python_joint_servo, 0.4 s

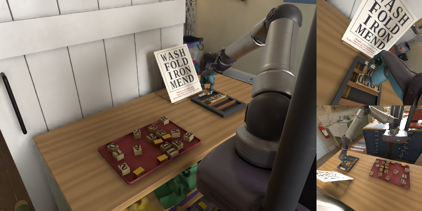R joints 62 62 33 72 -8 23 -41, 587 -386 84, -1 -1 -100, 100 -9 -1, 18, tips 15 23 124, 15 69 125, 7 44 63, -10 42 56, -22 42 51. Torso joints 747. Base. Camera -162 502 636, 70 -52 -49, -62 -79 -3
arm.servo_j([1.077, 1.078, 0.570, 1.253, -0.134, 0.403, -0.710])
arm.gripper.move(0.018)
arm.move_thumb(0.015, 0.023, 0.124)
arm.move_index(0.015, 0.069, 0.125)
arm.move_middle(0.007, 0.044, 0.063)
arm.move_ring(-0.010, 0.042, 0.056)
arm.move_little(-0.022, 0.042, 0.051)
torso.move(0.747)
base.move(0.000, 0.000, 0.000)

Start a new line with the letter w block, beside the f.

arm.servo_j([1.056, 1.339, 0.631, 0.765, -0.153, 0.668, -0.889])
arm.gripper.move(0.003)
arm.move_thumb(0.016, 0.037, 0.121)
arm.move_index(0.017, 0.055, 0.122)
arm.move_middle(0.007, 0.045, 0.063)
